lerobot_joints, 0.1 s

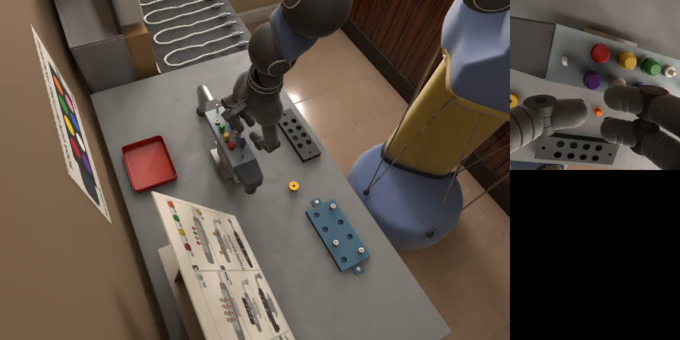R joints -16 133 -4 113 -62 25 -115, 564 -658 164, -10 -14 -99, -52 -84 17, 11, tips 0 -18 159, 15 16 160, -15 16 160. Torso joints 578. Base. Camera 992 -527 769, -49 -12 -86, -34 94 6
{"j1.pos": -15.7, "j2.pos": 133.3, "j3.pos": -3.7, "j4.pos": 112.6, "j5.pos": -61.9, "j6.pos": 25.4, "j7.pos": -115.0, "grip.pos": 7, "thumb_x.pos": 0.0, "thumb_y.pos": -17.9, "thumb_z.pos": 158.6, "index_x.pos": 15.2, "index_y.pos": 16.4, "index_z.pos": 160.0, "middle_x.pos": -15.2, "middle_y.pos": 15.7, "middle_z.pos": 159.8, "t1.pos": 578.4, "forward.pos": 0.0, "left.pos": 0.0, "turn_left.pos": 0.0}

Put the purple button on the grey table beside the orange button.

{"j1.pos": -16.0, "j2.pos": 132.3, "j3.pos": -2.8, "j4.pos": 112.7, "j5.pos": -62.1, "j6.pos": 23.3, "j7.pos": -120.6, "grip.pos": 7, "thumb_x.pos": 0.0, "thumb_y.pos": -17.8, "thumb_z.pos": 158.6, "index_x.pos": 15.2, "index_y.pos": 16.1, "index_z.pos": 159.8, "middle_x.pos": -15.2, "middle_y.pos": 16.0, "middle_z.pos": 159.9, "t1.pos": 579.1, "forward.pos": -0.1, "left.pos": 0.0, "turn_left.pos": 0.0}
